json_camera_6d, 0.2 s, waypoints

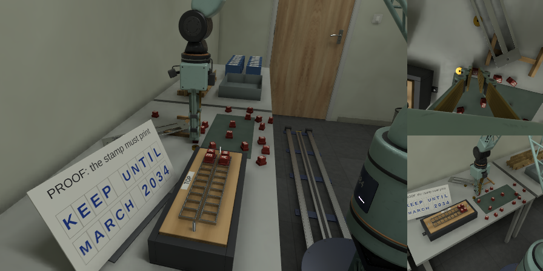R -30 -12 884, -2 90 43, 10 -43 90, 18. Base. Camera 413, 3 -90 -43
{"arm": {"position": [-0.030, -0.012, 0.884], "rotation": [-0.994, -0.066, 0.081, 0.102, -0.427, 0.898], "gripper": 0.018}, "base": [0.000, 0.000, 0.000]}

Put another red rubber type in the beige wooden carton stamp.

{"arm": {"position": [-0.029, -0.012, 0.884], "rotation": [-0.994, -0.066, 0.082, 0.102, -0.427, 0.898], "gripper": 0.009}, "base": [0.000, 0.000, 0.000]}
